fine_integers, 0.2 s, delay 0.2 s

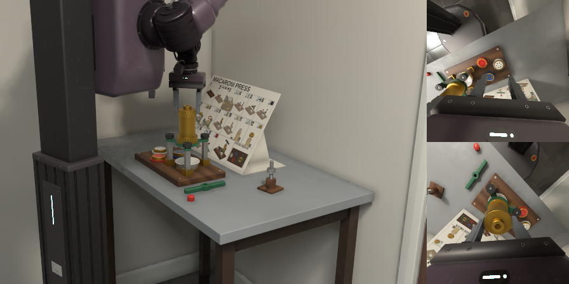R 351 0 224, 1 0 -100, -49 87 0, 59. L 387 202 243, -1 0 -100, 72 70 -1, 47. Base. Camera -910 -1163 630, 74 61 -29, 64 -76 2
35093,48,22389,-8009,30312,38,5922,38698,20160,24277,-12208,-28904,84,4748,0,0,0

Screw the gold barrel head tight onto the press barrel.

34914,40,22443,4947,31010,2,4934,38667,20134,24288,-12205,-28898,68,4748,-2,-1,3
